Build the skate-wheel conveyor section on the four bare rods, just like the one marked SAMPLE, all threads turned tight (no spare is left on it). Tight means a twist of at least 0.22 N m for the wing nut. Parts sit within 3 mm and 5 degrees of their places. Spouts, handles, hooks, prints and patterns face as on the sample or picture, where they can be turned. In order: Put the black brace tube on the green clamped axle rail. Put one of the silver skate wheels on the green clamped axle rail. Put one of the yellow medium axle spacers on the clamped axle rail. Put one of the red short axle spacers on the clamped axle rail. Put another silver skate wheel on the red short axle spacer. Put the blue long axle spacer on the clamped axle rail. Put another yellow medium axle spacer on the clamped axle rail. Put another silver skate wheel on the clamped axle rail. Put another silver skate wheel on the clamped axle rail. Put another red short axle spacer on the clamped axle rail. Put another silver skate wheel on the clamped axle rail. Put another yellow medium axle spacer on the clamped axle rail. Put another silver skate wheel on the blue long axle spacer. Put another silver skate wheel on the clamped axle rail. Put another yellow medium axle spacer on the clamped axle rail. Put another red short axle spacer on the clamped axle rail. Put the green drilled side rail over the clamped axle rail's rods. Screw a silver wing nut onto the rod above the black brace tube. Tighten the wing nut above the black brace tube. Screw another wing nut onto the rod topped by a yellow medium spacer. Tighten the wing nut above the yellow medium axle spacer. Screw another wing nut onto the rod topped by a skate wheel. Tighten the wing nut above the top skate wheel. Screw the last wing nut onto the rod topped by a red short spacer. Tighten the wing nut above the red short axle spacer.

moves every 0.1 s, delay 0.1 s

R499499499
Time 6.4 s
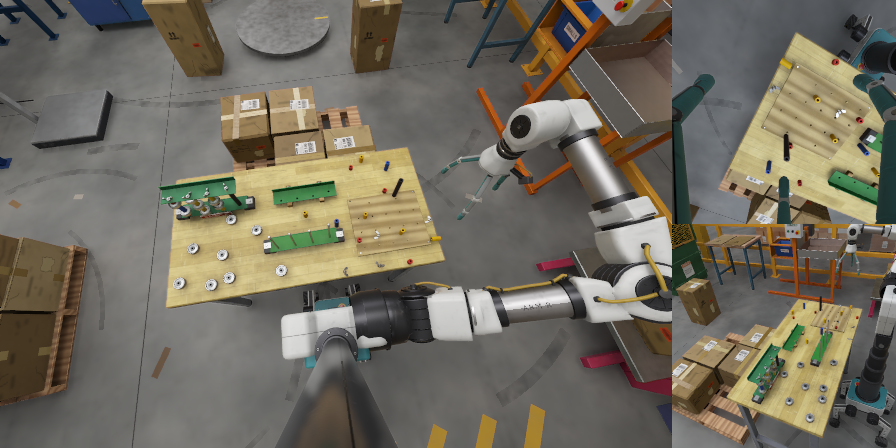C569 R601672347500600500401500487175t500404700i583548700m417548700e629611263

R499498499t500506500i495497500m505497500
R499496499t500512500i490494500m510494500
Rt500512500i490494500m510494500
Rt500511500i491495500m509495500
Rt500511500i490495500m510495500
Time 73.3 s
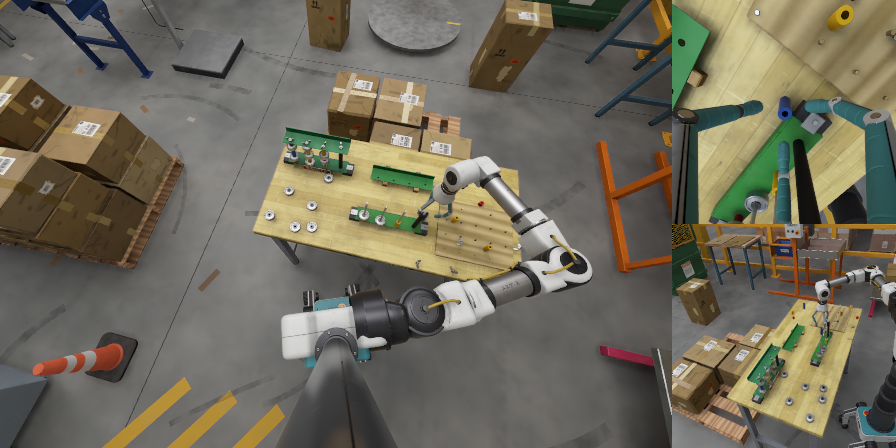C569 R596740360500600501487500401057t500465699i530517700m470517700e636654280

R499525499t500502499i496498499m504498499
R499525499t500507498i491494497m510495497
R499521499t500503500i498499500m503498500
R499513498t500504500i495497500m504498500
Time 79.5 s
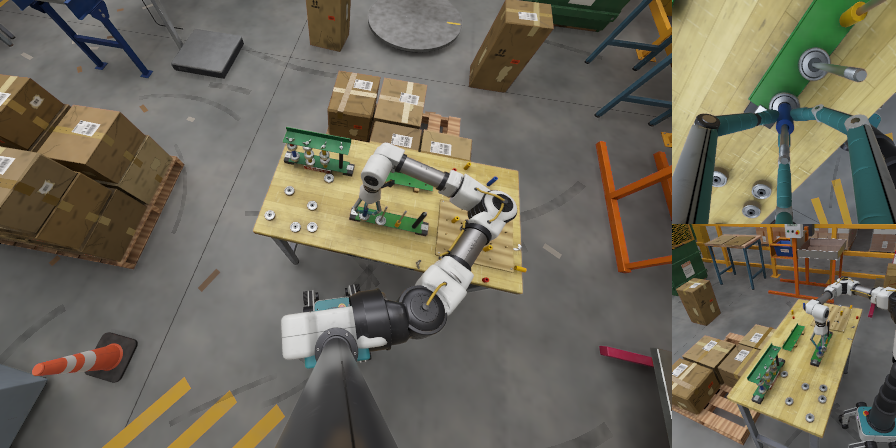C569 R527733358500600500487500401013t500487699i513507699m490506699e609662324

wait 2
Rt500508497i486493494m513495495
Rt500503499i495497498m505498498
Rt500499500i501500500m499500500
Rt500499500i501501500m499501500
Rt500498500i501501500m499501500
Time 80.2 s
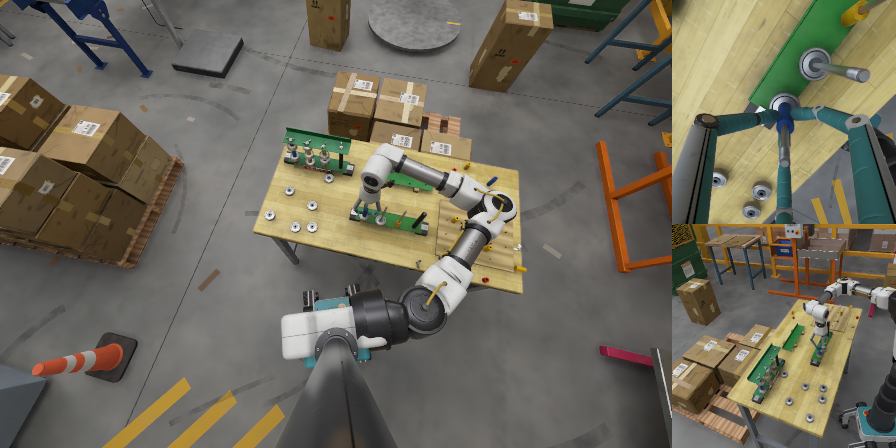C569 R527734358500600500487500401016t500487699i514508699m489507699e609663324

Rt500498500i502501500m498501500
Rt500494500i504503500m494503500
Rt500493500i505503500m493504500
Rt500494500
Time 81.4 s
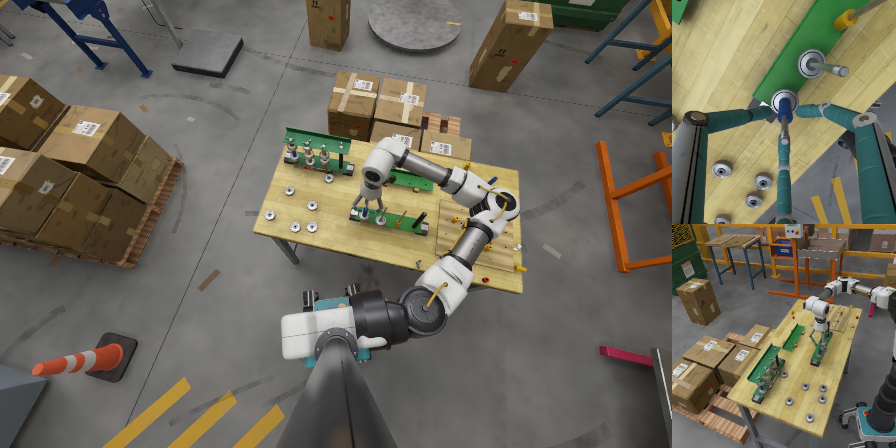C569 R527725358500600500487500401033t500477699i520512699m480512699e609659324

R523445498
R541459497
R557476497
R566488497
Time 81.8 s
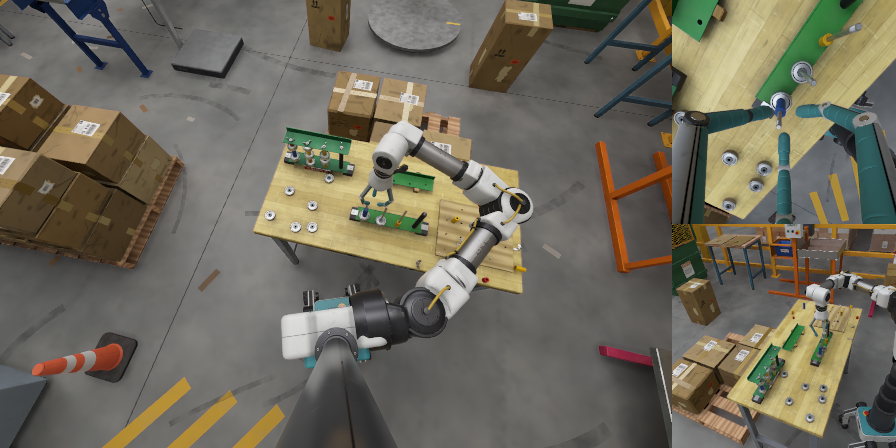C569 R535709358500600500487500401033t500477699i520512699m480512699e613653322

R570495497
R571500497
R571502497
R571504497
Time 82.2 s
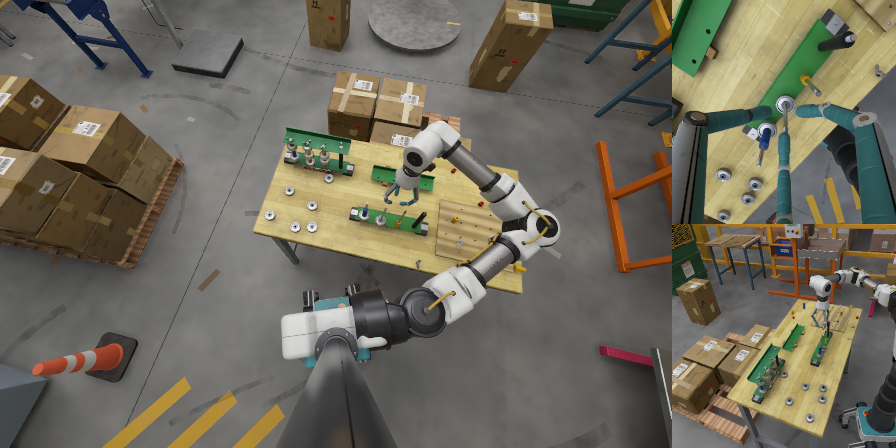C569 R557707357499600500487500401033t500477699i520512699m480512699e625652306

R571506497
R570508496500500499500
R570511496
R569514497
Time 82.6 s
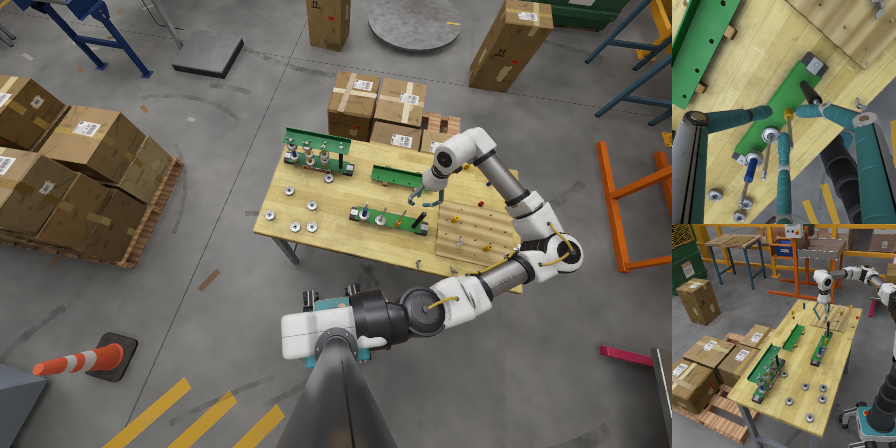C569 R579710357499600500487500401033t500477699i520512699m480512699e633653290

R566522497
R562530497
R559538497
R556542497
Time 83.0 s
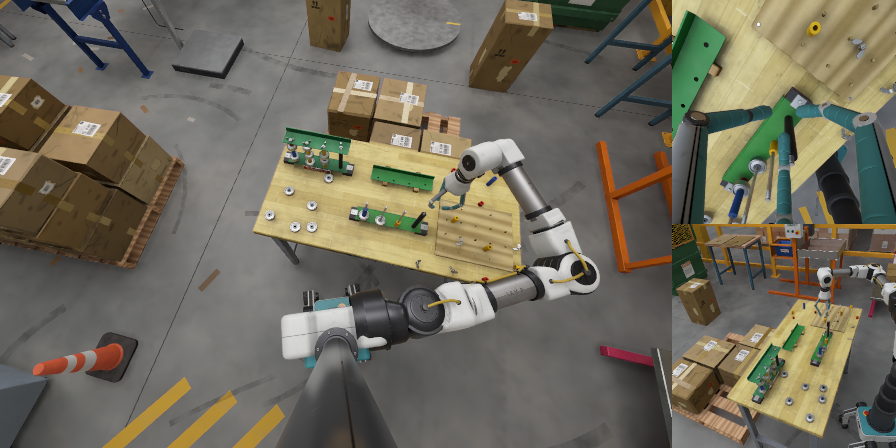C569 R597716356499600500487500401033t500477699i520512699m480512699e636652277

R555544498
R554544497
R551542497
R547538497e502503491
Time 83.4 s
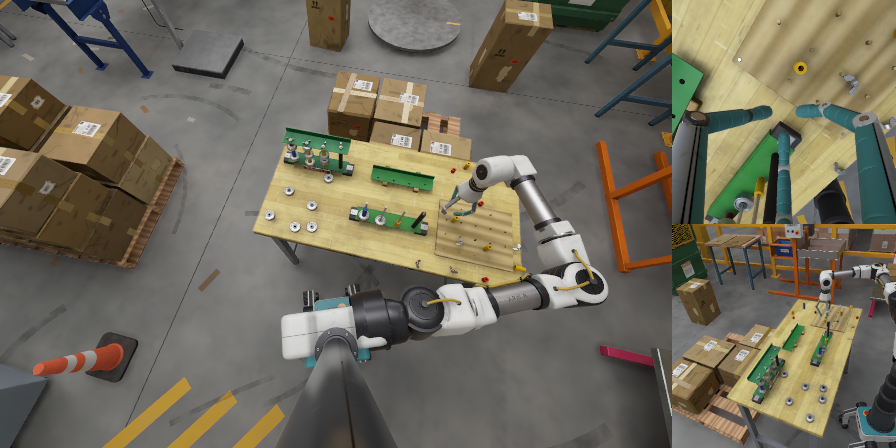C569 R617731356499600500487500401033t500477699i520512699m480512699e638652270

R537530498e502504495
R527521498
R516511499
hold
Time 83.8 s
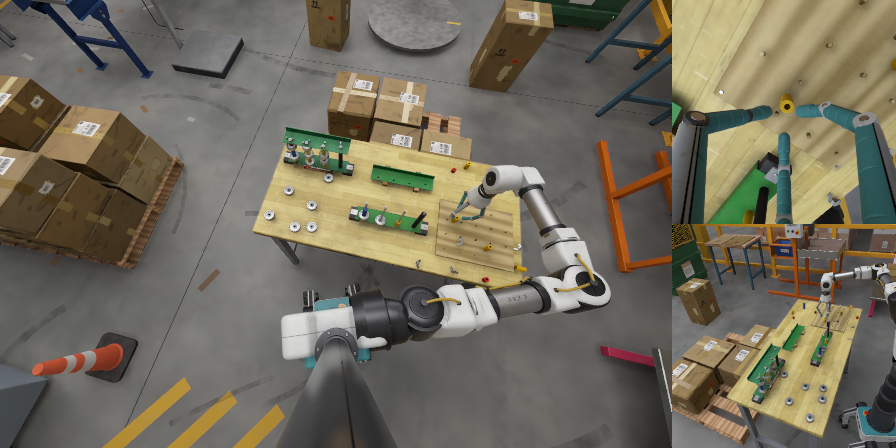C569 R628740355499600500487500401033t500477699i520512699m480512699e638652267

hold
R499499499
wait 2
R498504499
R499511498
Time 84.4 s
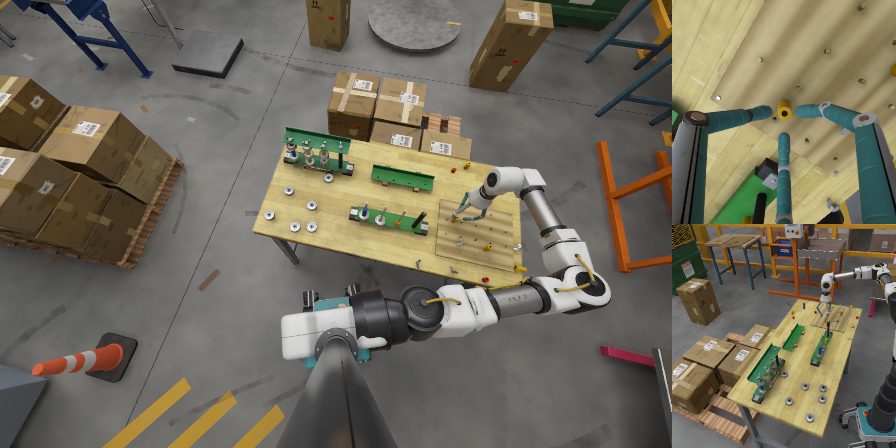C569 R630741355500600500487500401033t500477699i520512699m480512699e638652267

R499521498
R499527498
R499527498
R499522499
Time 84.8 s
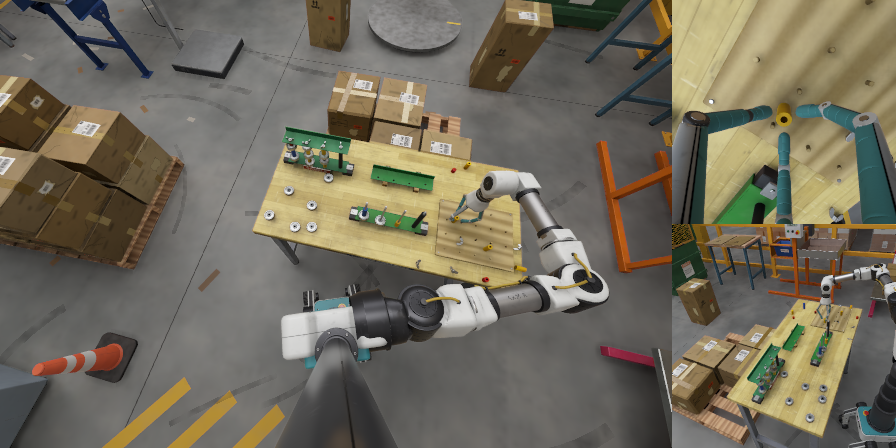C569 R630748355500600500487500401033t500477699i520512699m480512699e638652268

R499513499
hold
R498501499
hold
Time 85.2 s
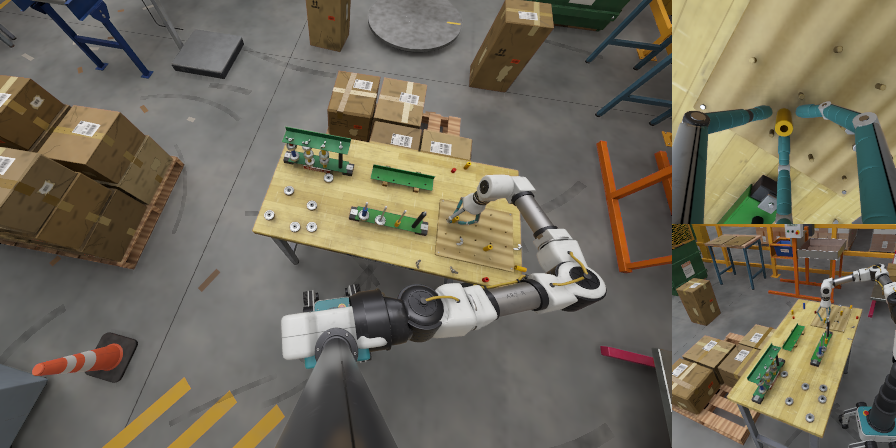C569 R630752355500600500487500401033t500477699i520512699m480512699e638653269

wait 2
Rt500502500i498499500m502498500
Rt500504500i496498500m504497500
hold
Rt500504500i496498500m504498500
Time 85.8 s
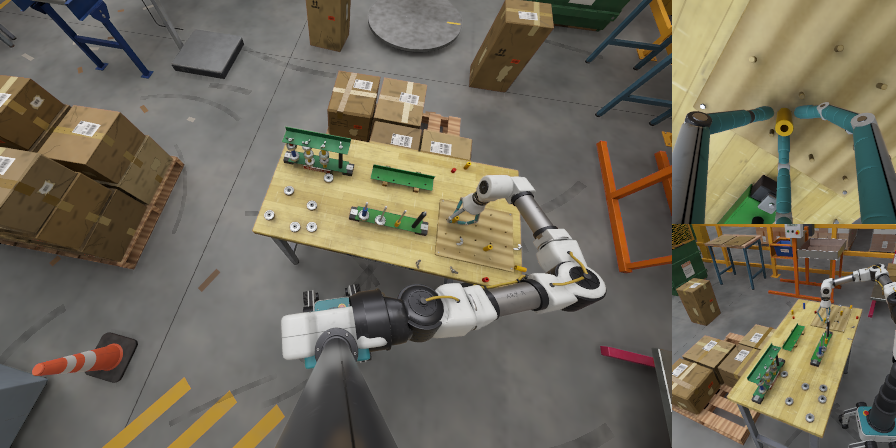C569 R630753355500600500487500401027t500480699i517510699m483510699e638653269

Rt500504500i496498500m504498500
Ri496498500m504498500
Rt500504500i496497500m504498500
Rt500504500i496497500m504498500
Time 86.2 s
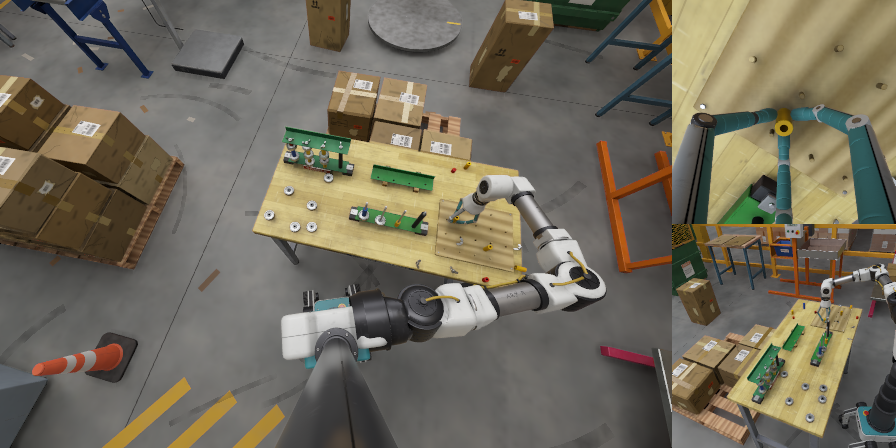C569 R630753355500600500487500401018t500484699i514508699m487507699e638653269

Rt500499500i499499499m501499499
Rt500504498i492496497m508496497
Rt500510496i486492494m514492494
Rt500514495i483490493m517491493
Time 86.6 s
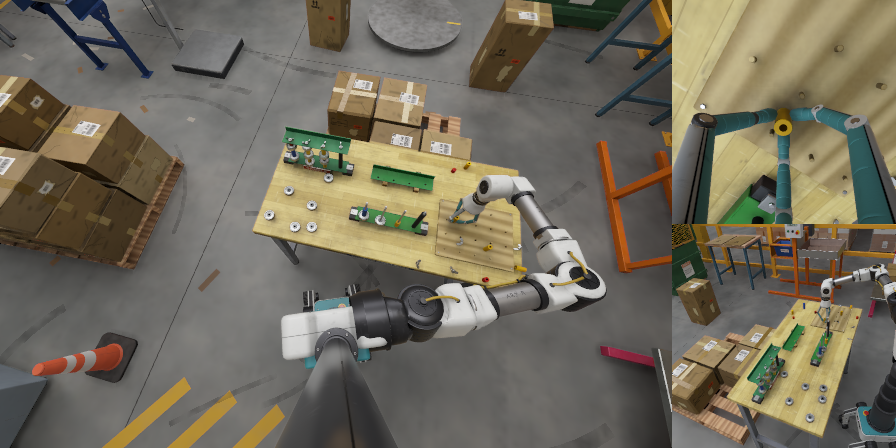C569 R630753355500600500487500401016t500485699i512507699m488506699e638653269

R499498499
R499493499t500512496i483490493
R498487499
R494477499
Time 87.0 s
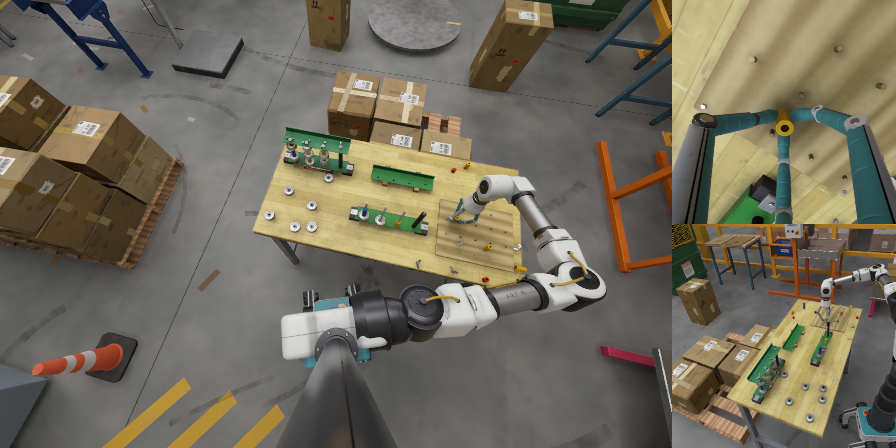C569 R630752355500600500487500401014t500486698i512507699m489506699e638653269

R487468498
R473460498
R460455498
R450451498
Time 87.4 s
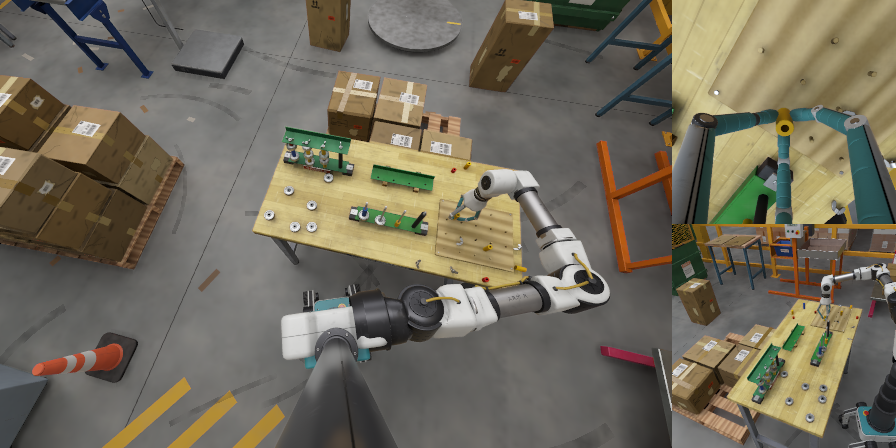C569 R625743355500600500487500401014t500486698i512507699m489506699e638652268

R445449498
R443449497
R443449497
R442450497
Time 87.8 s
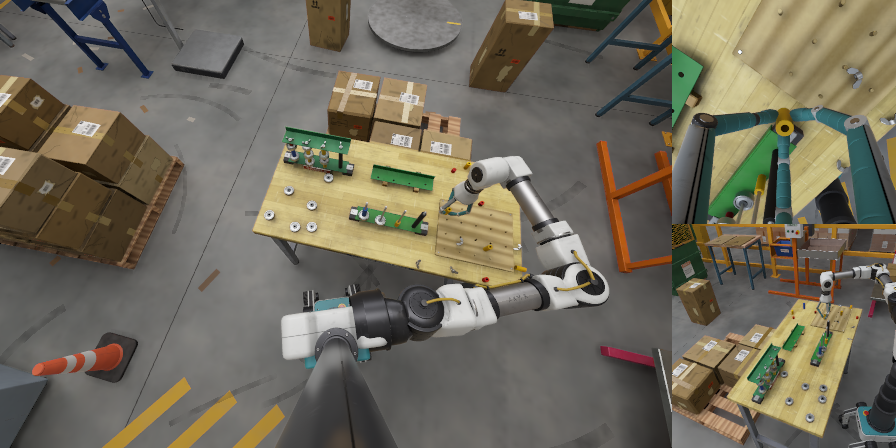C569 R611729355500600501487501401014t500486698i512507699m489506699e638651270

R441452497
R437457497
R434464497
R430472497
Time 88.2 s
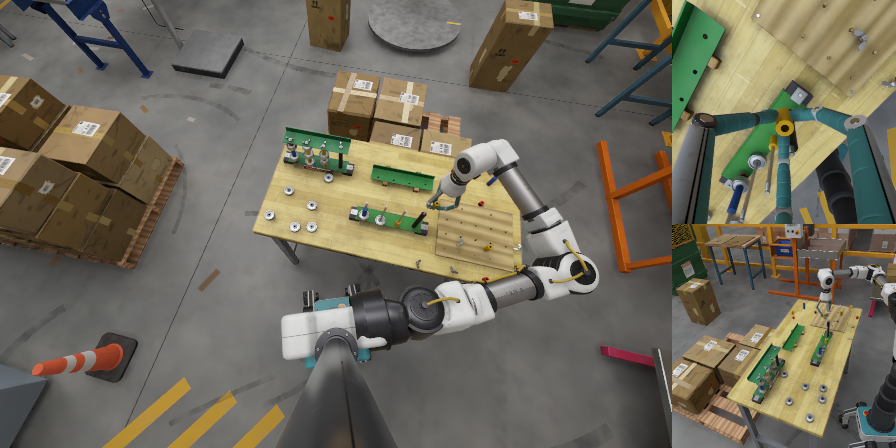C569 R593715355500600501487501401014t500486698i512507699m489506699e636652277

R427480497
R425485497
R425488497e478489549
R429489497e475485547
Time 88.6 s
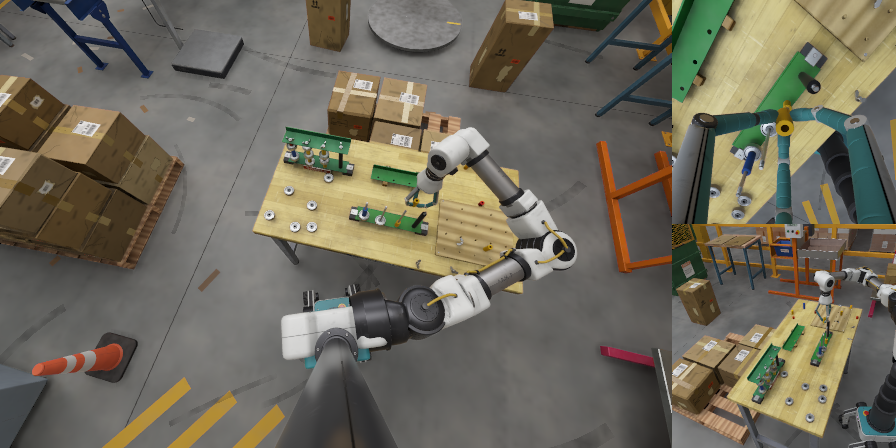C569 R568707354500600500487500401014t500486698i512507699m489506699e631655292

R436491497e477485541
R449498497
R463504497t500511497m517493494
R479505498
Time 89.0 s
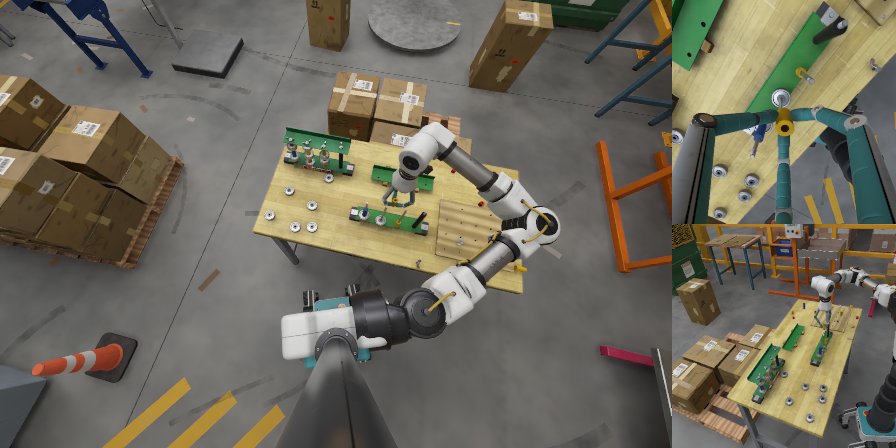C569 R551706354500600500487500401014t500486698i512507699m489506699e624651308

hold
hold
hold
Ri482490492m516491493
hold
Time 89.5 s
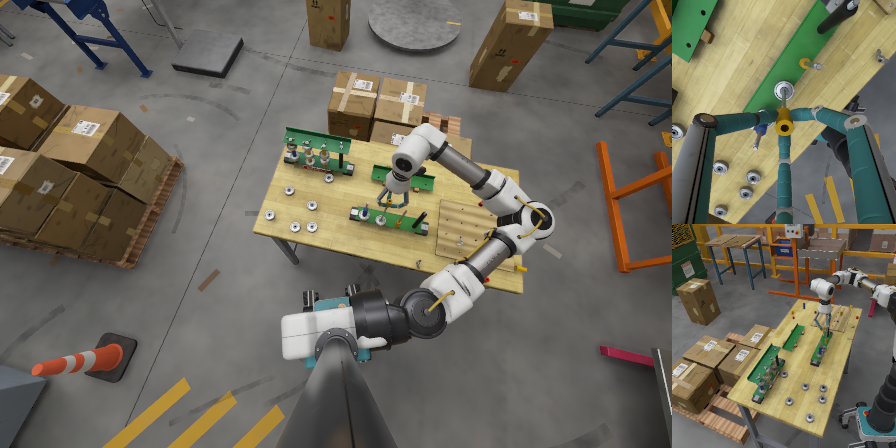C569 R546707353500600500487500401014t500486698i512507699m490507699e621651311

R499499499
R498503499
R497507499
R497511498
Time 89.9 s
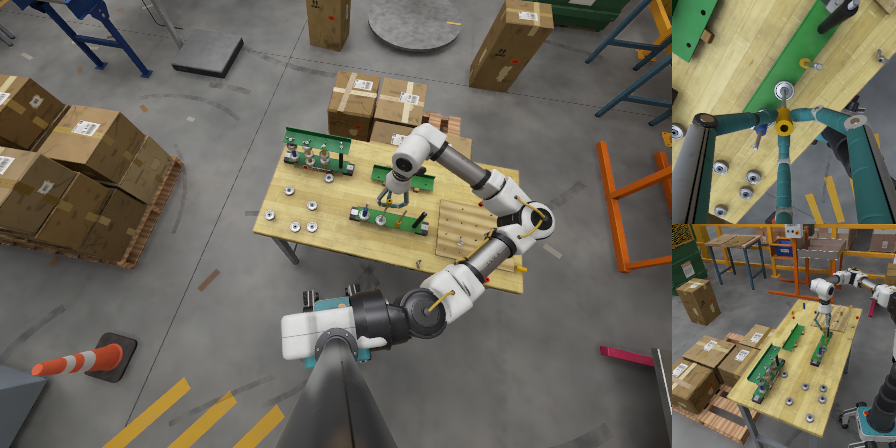C569 R546707353500600500487500401014t500486698i512507699m489506699e621651311

R498513498
R499520498
R499528499
R499539499
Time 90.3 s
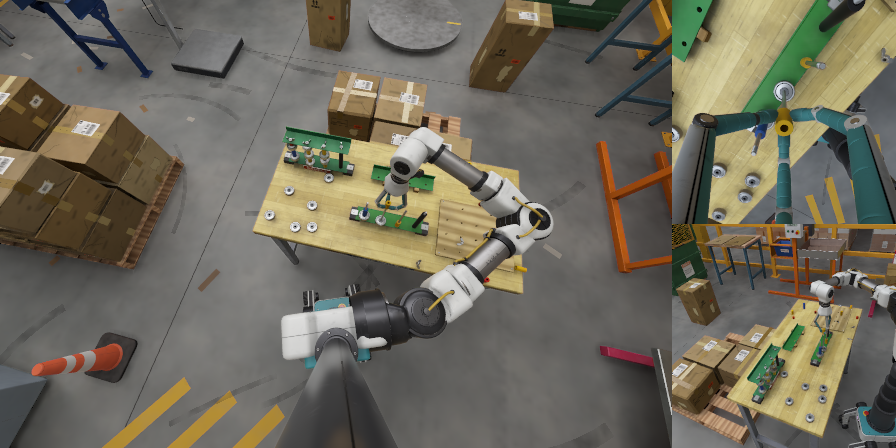C569 R546711353500600500487500401014t500486698i512507699m489506699e622653311

R499546499
R499550499
R499551498
R499550499
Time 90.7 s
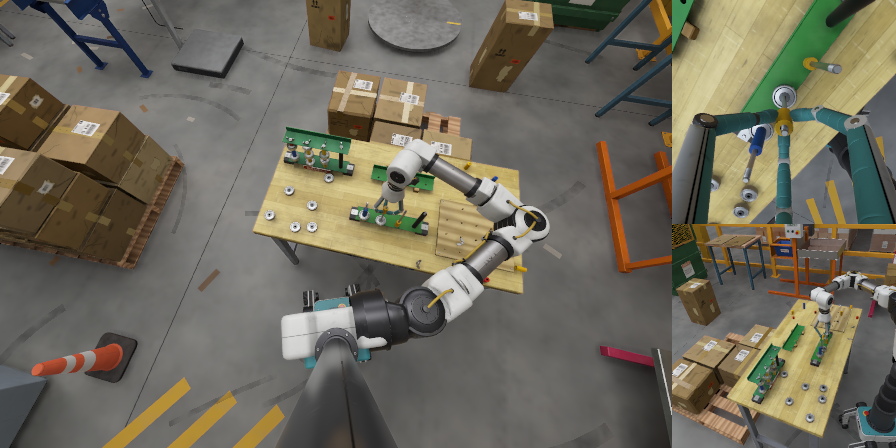C569 R546725353500600500487500401014t500486698i512507699m489506699e622657310

R499546499e500511497
R499537499
R499526498
R499515498
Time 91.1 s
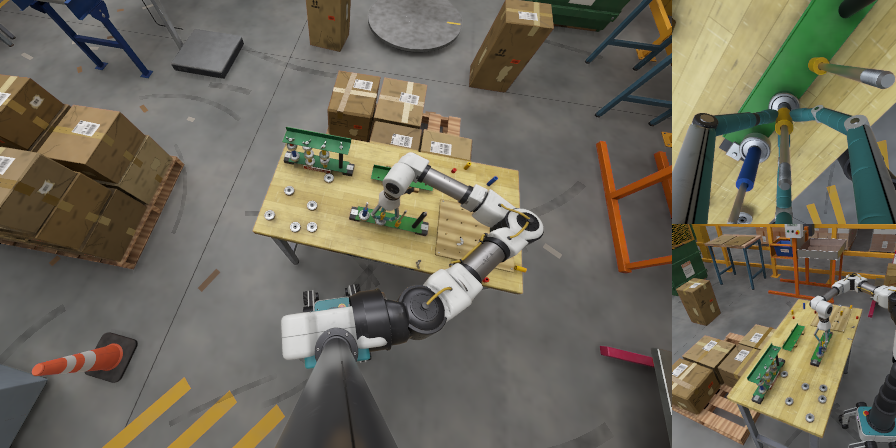C569 R546738353500600500487500401014t500486698i512507699m489506699e622661309

hold
hold
hold
hold
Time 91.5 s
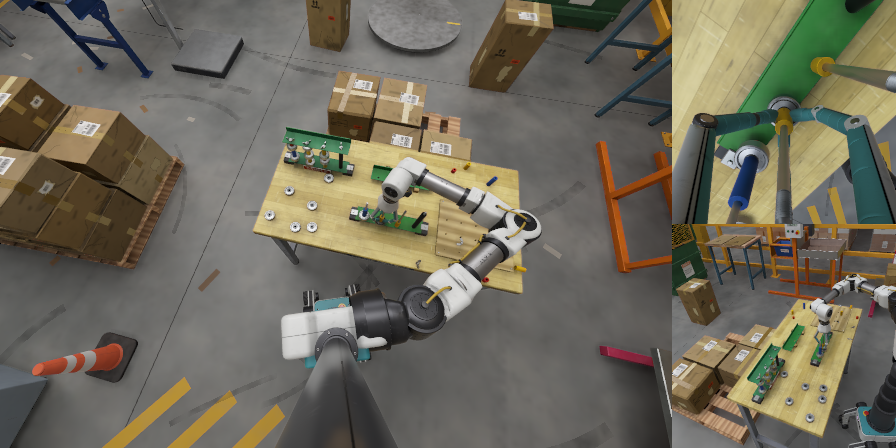C569 R546744353500600500487500401014t500486698i512507699m489506699e622663309

Rt500506498i491495497m508496497
Rt500499500i500500501m500500501
Ri501500500m499500500
Rt500498500i501501500m499501500
Rt500498500i501501499m499501499
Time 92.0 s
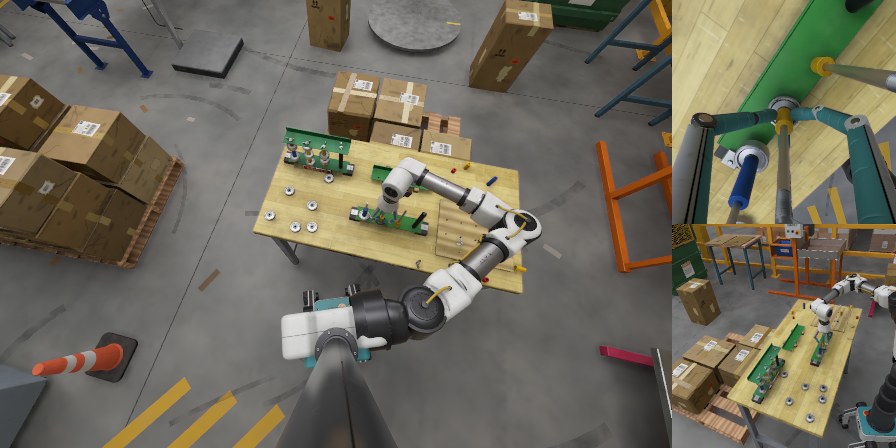C569 R546744353500600500487500401017t500485699i513508700m488507700e622663309

Rt500498500i502501500m498501500
Rt500492500i507504500m491505500
Rt500486500i512507500m487508500
Rt500482501i515509500m484509500
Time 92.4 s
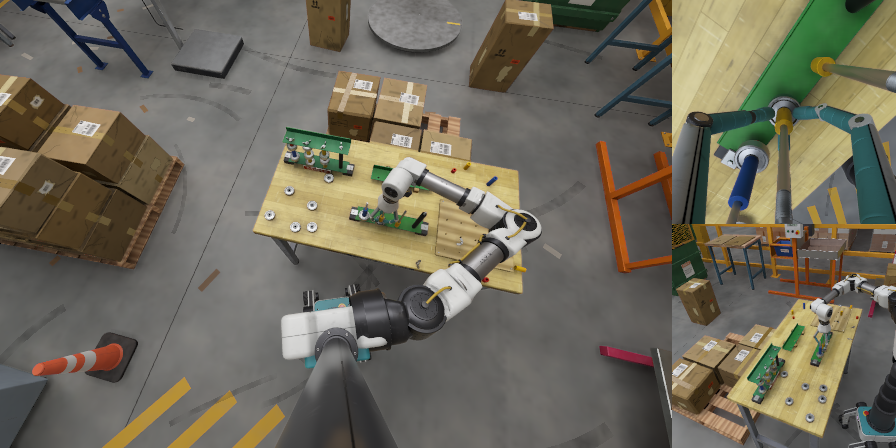C569 R546744353500600500487500401030t500478699i518511699m482510699e622663309

Ri512507500m488507500
hold
hold
hold
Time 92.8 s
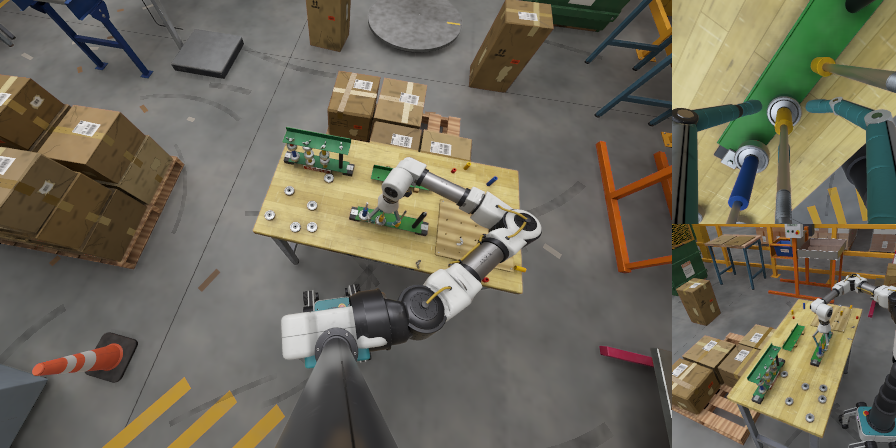C569 R546744353500600500487500401062t500463700i532519699m468519699e622663309

hold
R499495499
R499489499
R496477499
R492465498
R484454498
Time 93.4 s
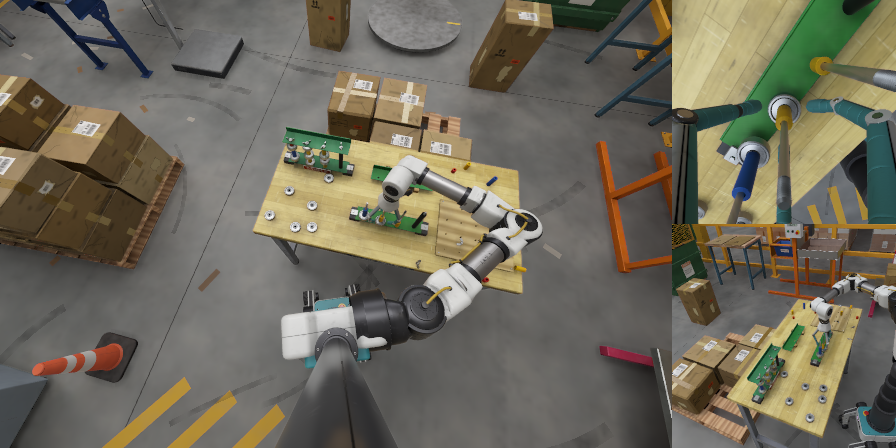C569 R545741353500600500487500401062t500463700i532519699m468519699e622662309

R474446497
R467442497
R463439497
R459443496e475481530
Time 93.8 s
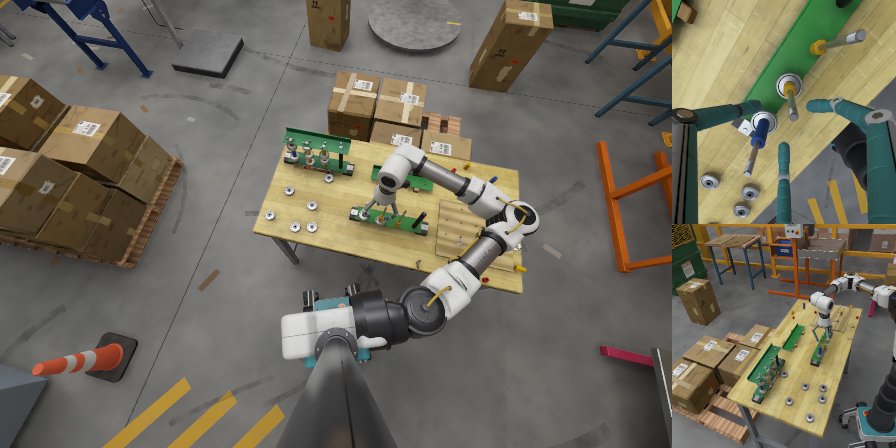C569 R538725353500600500487500401062t500463700i532519699m468519699e618659314

R455450495
R449470495
R445497495
R443520495
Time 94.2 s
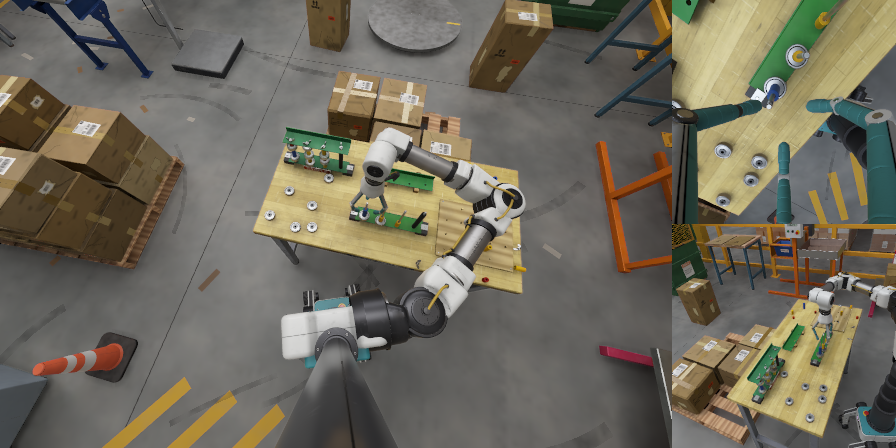C569 R524711352500600500487500401062t500463700i532519699m468519699e609653325

R443535495
R442540494
R443542494
R442542494
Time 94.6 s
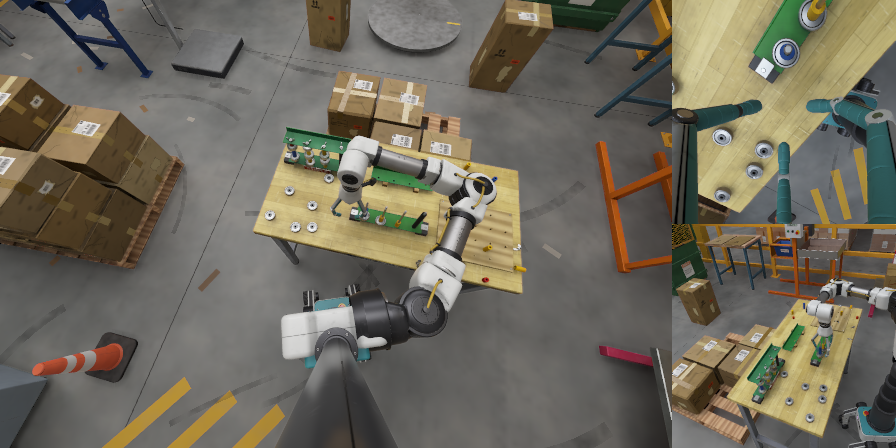C569 R507721351501600500487500401062t500463700i532519699m468519699e595657336

R443542495e455522520
R443542495e452521518
R443542495e452522515
R445541495e452522512
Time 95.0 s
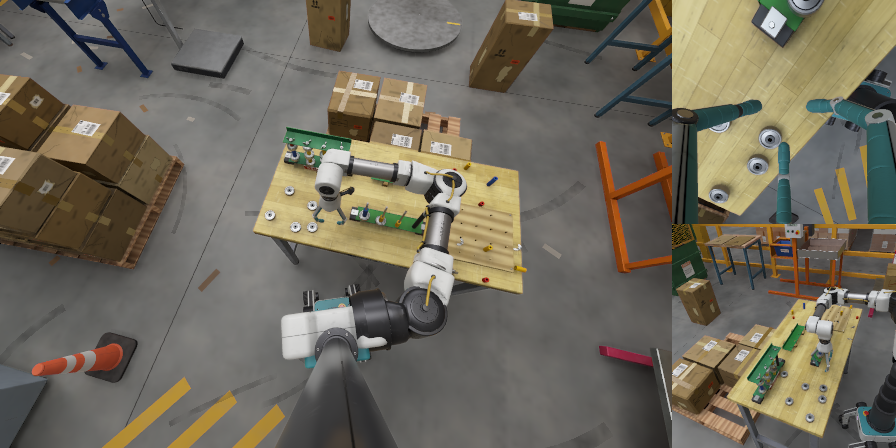C569 R490734350501600500487500401062t500463700i532519699m468519699e579664343

R449538495
R457532495
R467525496
R477516497
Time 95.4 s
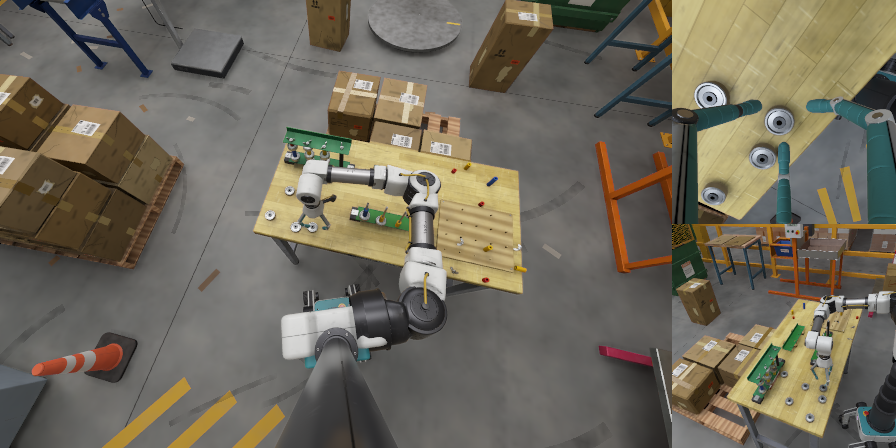C569 R475746349501600500487500401062t500463700i532519699m468519699e564670347

hold
hold
hold
hold
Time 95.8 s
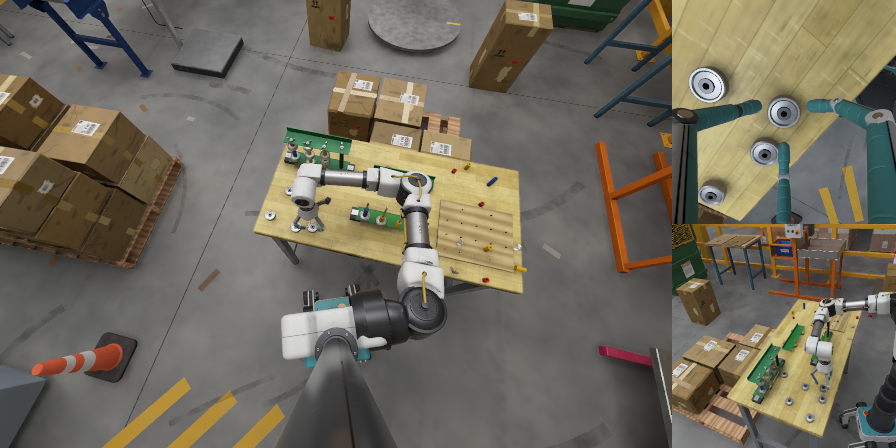C569 R471749349500600500487500401062t500463700i532519699m468519699e559673347

R499502498500498500500
R499505498500496500500
R498511498500494500500
R498516499500493500500
R498518499500494500500
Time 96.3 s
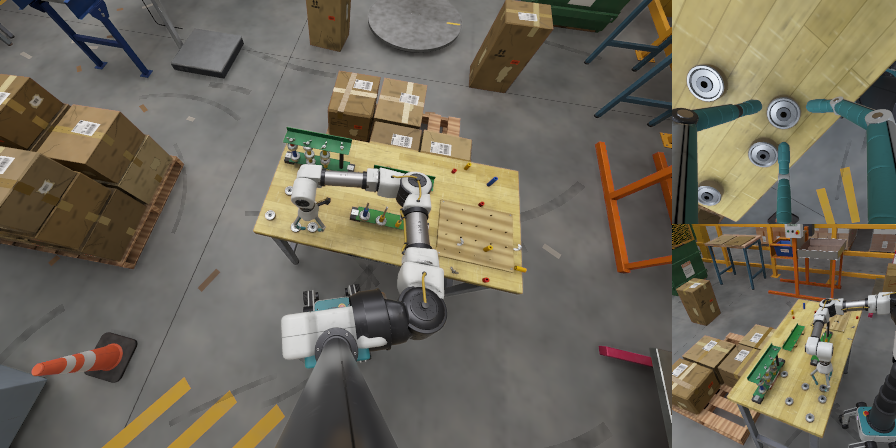C569 R471751349500600500490500401062t500463700i532519699m468519699e559674347

R499517499
R499511499
hold
hold
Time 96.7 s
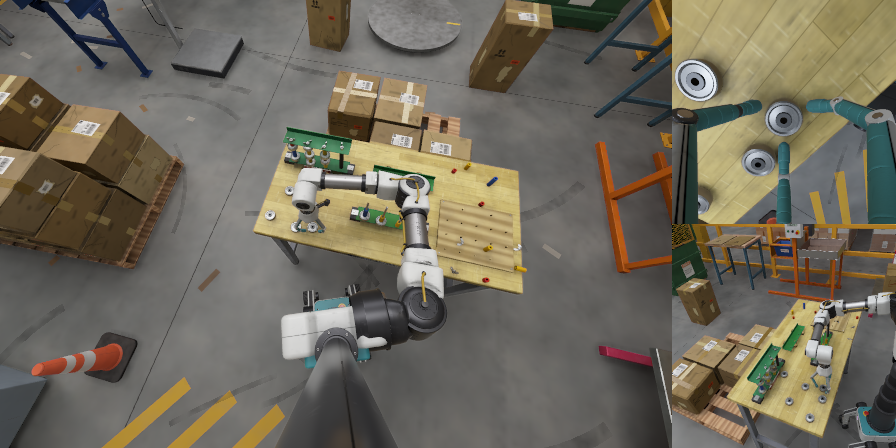C569 R470756348500600500495500400062t500463700i532519699m468519699e559676347

hold
hold
Rt500503500i498498500m502499500
Rt500505500i496497500m504498500
Rt500505500
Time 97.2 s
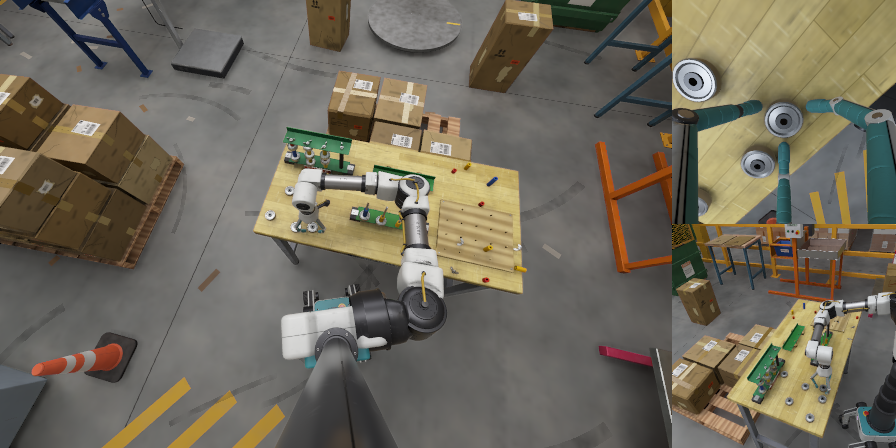C569 R470757348500600500495500400059t500465700i531518699m469518699e559676347

Rt500505500i496498500m504498500
Rt500505500i496498500m504498500
Rt500505500i496498500m504498500
Rt500505500i496498500m504497500
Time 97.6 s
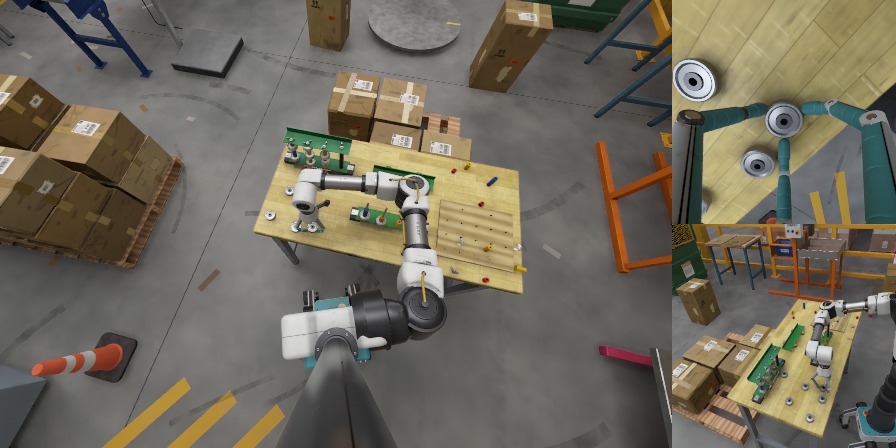C569 R470757348500600500495500400047t500471700i526515699m474515699e559676347

Rt500501500i496497500m504497500
Rt500503499i497498499m502498499
Rt500508497i491494497m509495497
Rt500514496i485491495m515492495
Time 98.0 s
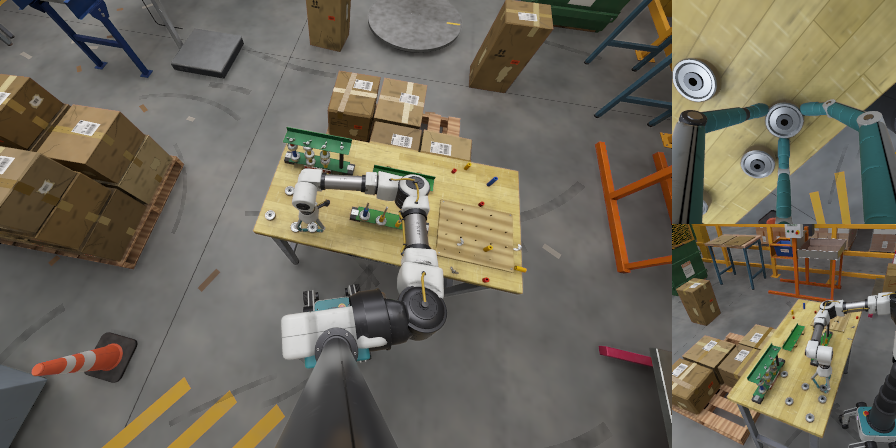C569 R470757348500600500495500400044t500473700i525514700m475514699e559676347

Rt500515496i482489495m518490495
hold
R499494499
R500488499
R505478499i483489494
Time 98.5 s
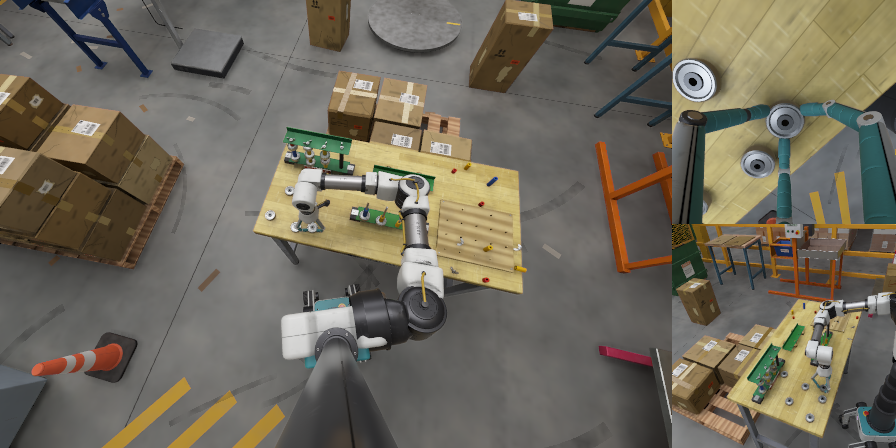C569 R470756348500600500495500400041t500475699i524514699m476514699e559676347

R513470499
R527462499
R541458499
R552456499
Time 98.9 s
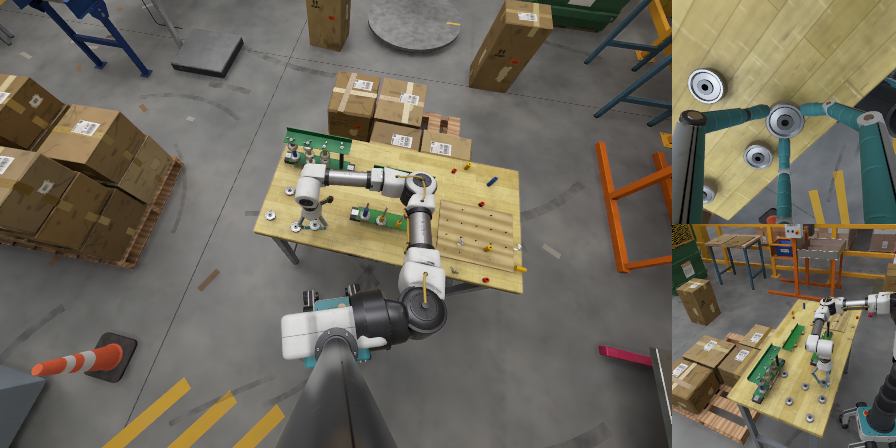C569 R474749349500600500495500400041t500474699i524514699m476514699e563673347

R558455500
R559455499
R559454499
R559454499
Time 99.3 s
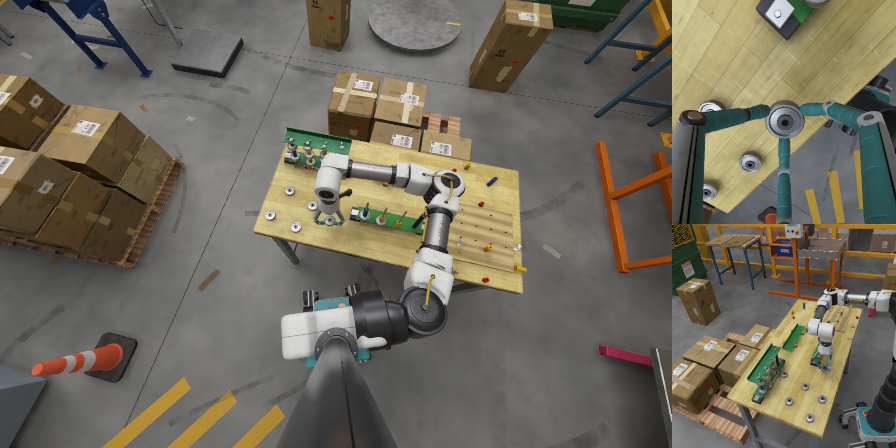C569 R493734349499600500495500400041t500474699i524514699m476514699e579665343

R559454499
R559454499e556475468
R559454499
R561457499
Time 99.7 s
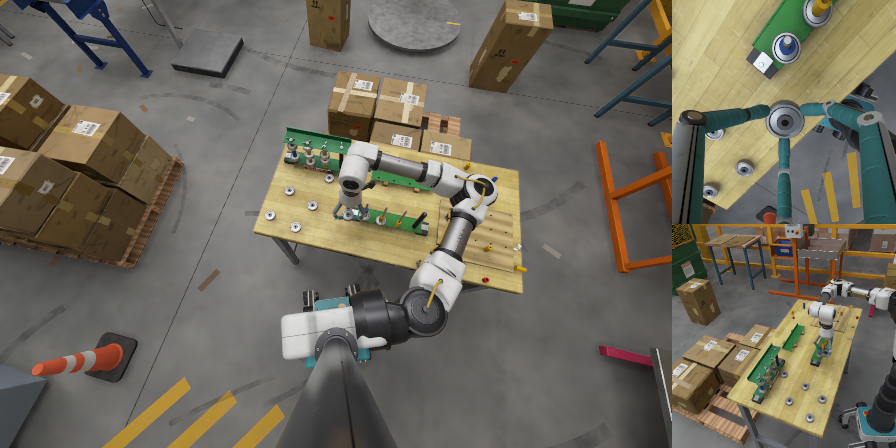C569 R511720349499600500495500400041t500474699i524514699m476514699e596658335

R562461499
R566468499
R569476499
R571484499
